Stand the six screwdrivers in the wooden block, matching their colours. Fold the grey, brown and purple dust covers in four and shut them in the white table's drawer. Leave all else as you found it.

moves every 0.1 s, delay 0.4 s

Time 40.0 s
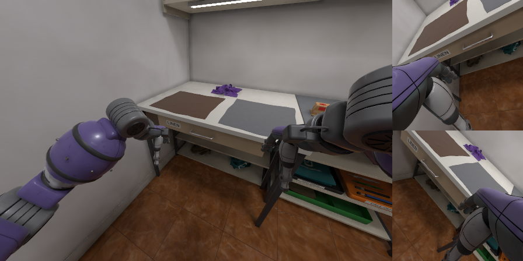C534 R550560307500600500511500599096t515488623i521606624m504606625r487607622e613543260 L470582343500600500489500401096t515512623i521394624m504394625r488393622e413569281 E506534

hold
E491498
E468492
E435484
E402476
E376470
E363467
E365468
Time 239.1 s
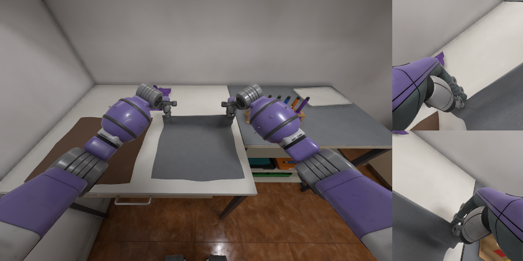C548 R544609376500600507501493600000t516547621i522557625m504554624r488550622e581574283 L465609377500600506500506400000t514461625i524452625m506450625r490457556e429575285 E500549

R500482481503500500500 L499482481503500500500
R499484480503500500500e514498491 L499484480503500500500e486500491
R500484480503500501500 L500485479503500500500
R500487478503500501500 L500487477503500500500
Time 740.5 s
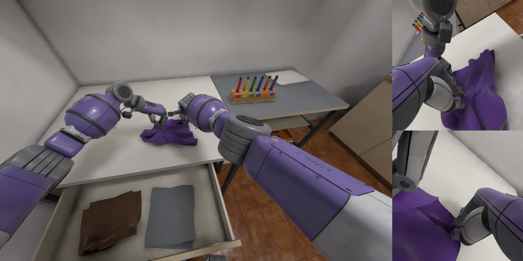C548 R485627383501600501473499596000t515537625i522550626m506552626r487547622e528556298 L460611361500600500410500457000t515462625i522449626m504448626r487452622e415567283 E500549

R512471492500500501500e539490506 L498484501500498500500
R513470492501500501500e537491504 L498484501
R512476492502499501500e531493502 L498488501499499500500
R511478494e525492501 L498488501499498500500
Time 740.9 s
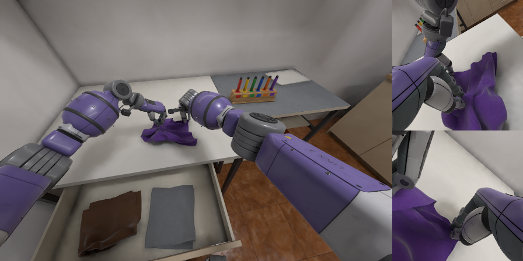C548 R487619381501600501473499596000t515538624i522550626m504552626r487547622e543554301 L459607361500600500411500455000t515462625i522449626m504448626r487452622e414565283 E500549

R508485495501500501500 L499492501
R505490496 L499495501
R502494498
R501498500 L500499500
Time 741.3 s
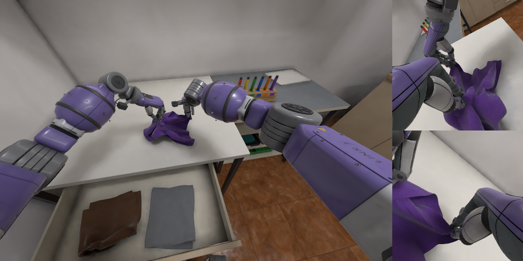C548 R492607378499600504472496596000t515540624i522550626m503550625r487547622e557551302 L459601362500600500412500453000t514462625i522449626m504448626r487452622e413563284 E500549

hold
hold
hold
Lt506456476i496527486m502515492
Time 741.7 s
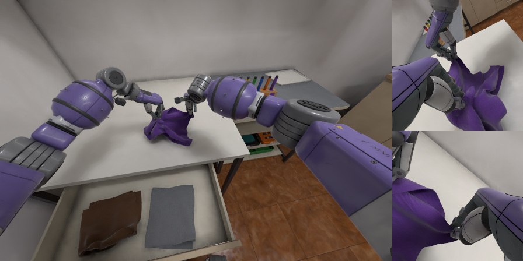C548 R494604376498600504473495596000t515540624i522550626m503550625r487547622e560550302 L458599362500600499412500452000t514462625i522449626m504448626r487452622e412562285 E500549

Lt505463482i496522489m501512493
Lt504471488i497518492m502510495
Lt503478493i498514495m503508497
Lt502481494i497512495m503507497
Lt501484495i497510496m501506497
Lt501485495i498509497
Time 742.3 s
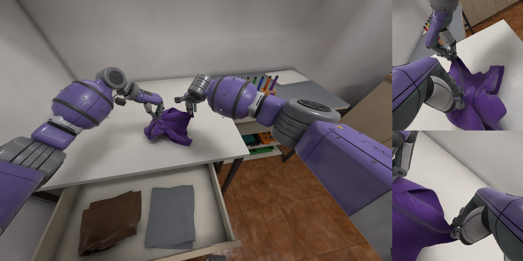C548 R494603376498600504473495596000t515540624i522550626m503550625r487547622e560550302 L458599362500600499412500452000t514462625i522448626m501449626r487453622e412562285 E500549

Lt502486496i500508497
Li500507498m500505498
Lt502487497
Lt501487497
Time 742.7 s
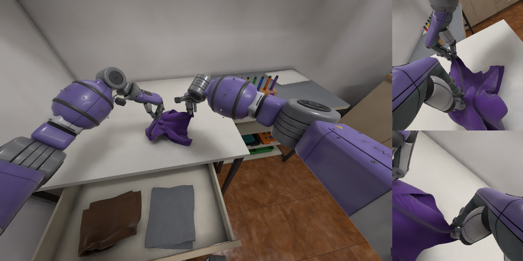C548 R494603376498600504473495596000t515540624i522550626m503550625r487547622e560550302 L458599362500600499412500452000t514464626i521450625m504448627r487453622e412562285 E500549

Lt501488497i498507498
hold
Lt501489497
hold
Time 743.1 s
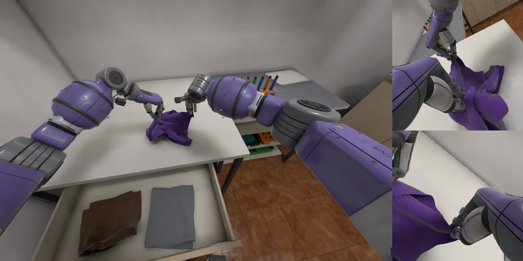C548 R494604376498600504473495596000t515540624i522550626m503550625r487547622e560550302 L458599362500600499412500452000t514464626i522449626m503448627r487453622e412562285 E500549

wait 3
R501500500 Lm501504498
R503500500
R505500501
R505500501
R505500501
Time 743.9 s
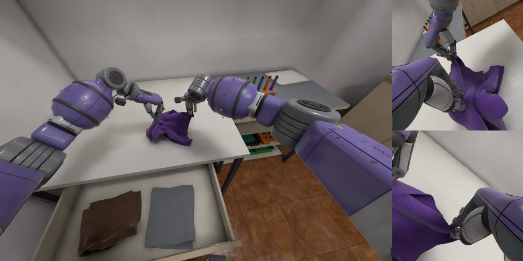C548 R494604376498600504473495596000t515540624i522550626m503550625r487547622e560550302 L458599362500600499412500452000t514464626i521450626m503448627r487453622e412562285 E500549

R506500501
R506500501
R506500501
R506500501
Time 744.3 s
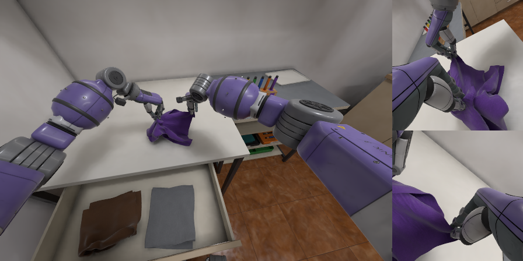C548 R496604377498600504473495596000t515540624i522550626m503550625r487547622e561550302 L458599362500600499412500452000t514464626i521450626m504448627r487453622e412562285 E500549

R506500501
R505500501
R505500501
R506500501
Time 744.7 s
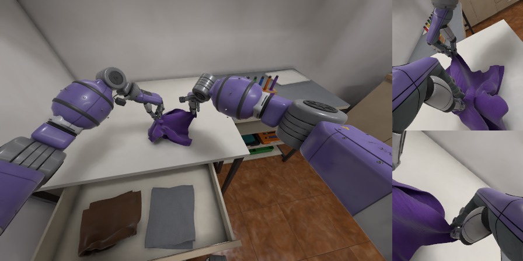C548 R499603377498600504473495596000t515540624i522550626m503550625r487547622e563550302 L458599362500600499412500452000t514464626i521450626m504448627r487453622e412562285 E500549

R506500501
R505500501
R505500501
R505500501
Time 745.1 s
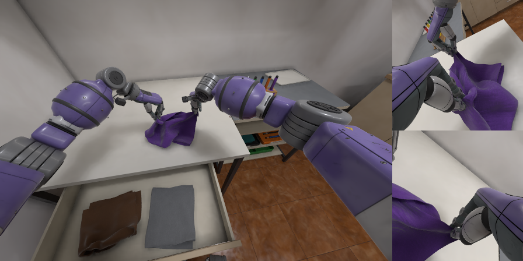C548 R501603378498600504473495596000t515540624i522550626m503550625r487547622e565550302 L458599362500600499412500452000t514464626i521450626m504448627r487453622e412562285 E500549

R506500501
R506500501
R506500501
R505500501 Li500505498
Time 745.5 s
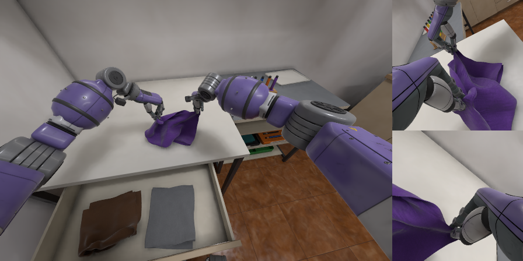C548 R503603378498600504473495596000t515540624i522550626m503550625r487547622e566550301 L458599362500600499412500452000t514464626i521450625m504448627r487453622e412562285 E500549

R505500501
R506500501
R506500501
R506500501
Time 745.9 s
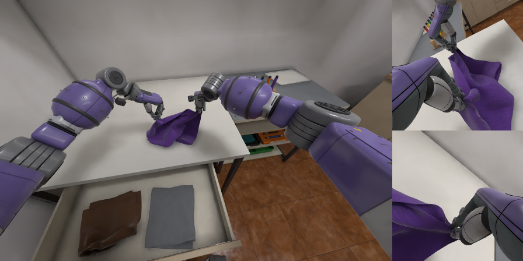C548 R506603379498600504473495596000t515540624i522550626m503550625r487547622e568550301 L458599362500600499412500452000t513464626i521451625m504449627r487453622e412562285 E500549

R506500501
R506500501
R505501501
R505501501
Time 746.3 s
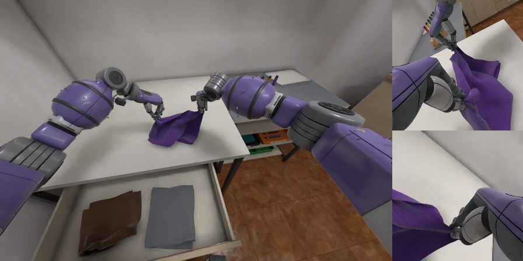C548 R508603379498600504473495596000t515540624i522550626m503550625r487547622e570550300 L458599362500600499412500452000t513464626i522451625m504449627r487453622e412562285 E500549

R506500501
R506499501
R506500501501500499500
R505500501e503496500
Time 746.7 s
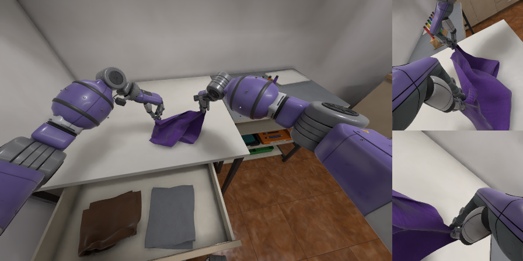C548 R511604379498600504473495596000t515540624i522550626m503550625r487547622e571550300 L458599362500600499412500452000t513464626i522451625m504449627r487453622e412562285 E500549

R505500501500500500500
R506500502
R506501501
R505500501
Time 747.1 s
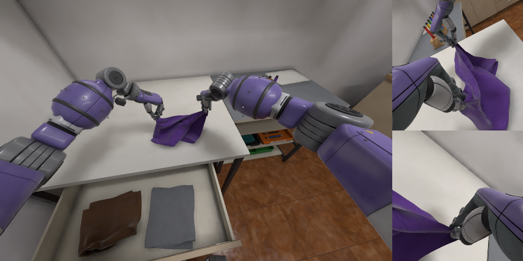C548 R513604380499600505473495596000t515540624i522550626m503550625r487547622e573549300 L458599362500600499412500452000t513464626i522451625m504449627r487453622e412562285 E500549

hold
hold
hold
hold
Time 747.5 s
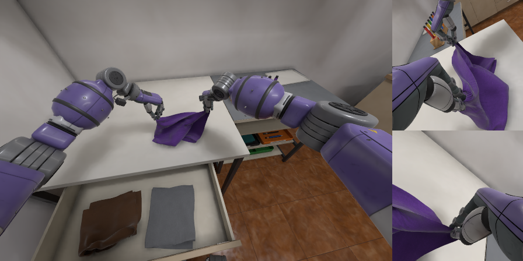C548 R516604380499600505473495596000t515540624i522550626m503550625r487547622e574549299 L458599362500600499412500452000t513464626i522451625m504449627r487453622e412562285 E500549

Lt502487496i499505498m500504498
Lt503481494i498508497m500506497
Lt504475491i498511495m501507496
Li498512495m501507496
Lt504475491
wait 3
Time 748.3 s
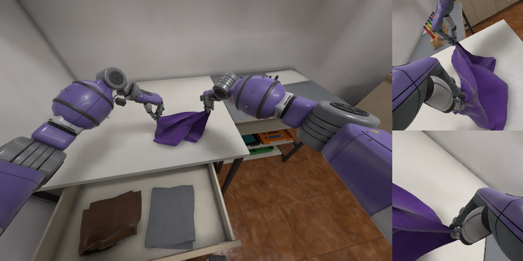C548 R516604381499600505473495596000t515540624i522550626m503550625r487547622e574549299 L458599362500600499412500452000t513463626i521450625m504450626r487453622e413562285 E500549

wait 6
R500492501 L499495501501497500500
R499485502501500500500 L498489503501493499500
R499477503502500501500 L497484505501490498500
R498474504502500501500 L497481506502489498500
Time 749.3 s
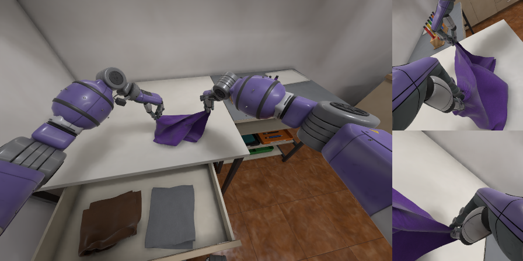C548 R516604381499600505473495596000t515540624i522550626m503550625r487547622e574549299 L458599362500600499412500452000t512463626i520450625m504450626r487453622e412562285 E500549

R498471504502500501500 L496479506502488499500
R498472503502500501500 L496480506501488499500
R498472504503500501500 L496479506502488498500
R498472505e501485502 L496479506502488498500
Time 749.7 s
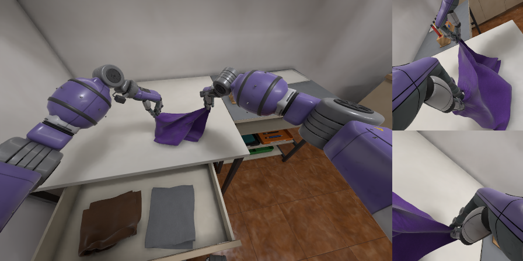C548 R516596382498600507473493596000t515540624i522550626m503550625r487547622e575546300 L458594363502600501418502442000t512463626i520450625m504450626r487453622e410561284 E500549

R498472505502500500500e500484503 L496479506502488498500
R498473505503500501500e499487503 L496480506502488498500
R498473506503500501500 L496477508503488498500
R498472507504500501500 L496472510504488498500
